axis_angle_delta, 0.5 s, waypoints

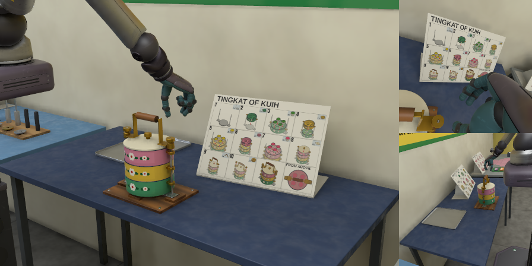R 358 -359 293, 6 16 -99, 92 -40 0, 35, tips 15 22 125, 24 72 126, 6 72 126, -10 40 66, -22 40 59. Base. Camera -696 -1260 659, 75 58 -30, 61 -79 -1

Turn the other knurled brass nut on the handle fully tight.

position: 0.0 -2.5 3.8; rotation: 0.99 0.11 0.11 0.2; gripper: 3.5; thumb: 0.0 0.0 0.0; index: 0.0 0.0 0.0; middle: 0.0 0.0 0.0; ring: 0.0 0.0 0.0; little: 0.0 0.0 -0.1
base: 0.0 0.0 0.0
